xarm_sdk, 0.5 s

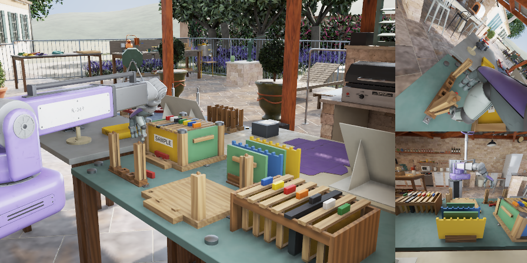R 700 147 982, 0 0 -100, 30 95 0, 50, tips 15 15 122, 21 80 123, 4 80 123, -12 81 120, -28 82 106. Base. Camera -456 -867 1398, 82 52 -25, 54 -84 0
arm.set_servo_cartesian([699.7, 147.4, 982.2, 179.9, -0.1, 162.5])
arm.set_gripper_position(453)
arm.move_thumb(14.8, 15.1, 122.1)
arm.move_index(20.7, 79.5, 122.5)
arm.move_middle(3.7, 79.7, 123.3)
arm.move_ring(-12.4, 80.7, 119.7)
arm.move_little(-27.7, 82.0, 106.3)
base.move(0.0, 0.0, 0.0)

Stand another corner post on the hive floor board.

arm.set_servo_cartesian([700.8, 146.9, 962.6, 179.9, -0.1, 162.5])
arm.set_gripper_position(456)
arm.move_thumb(14.5, 14.3, 122.6)
arm.move_ring(-12.4, 80.6, 119.7)
arm.move_little(-27.7, 82.2, 106.7)
